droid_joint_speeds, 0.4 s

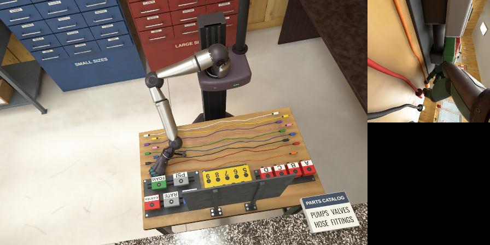R joints 82 99 53 87 6 -54 -128, 474 -455 13, -12 -76 -64, 99 -16 0, 11, tips 14 29 124, 15 66 125, 6 43 75, -10 40 66, -22 39 59. Torso joints 856. Base. Camera 1012 -174 1408, -51 -4 -86, 12 99 -12

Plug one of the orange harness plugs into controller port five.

[0.00, 0.00, 0.00, 0.00, 0.00, 0.00, 0.00, 0.99, -0.003, 0.013, 0.000, 0.000, -0.014, 0.000, 0.000, 0.000, 0.000, 0.000, 0.000, 0.000, 0.000, 0.000, 0.000, 0.000, 0.000, 0.000, 0.000]
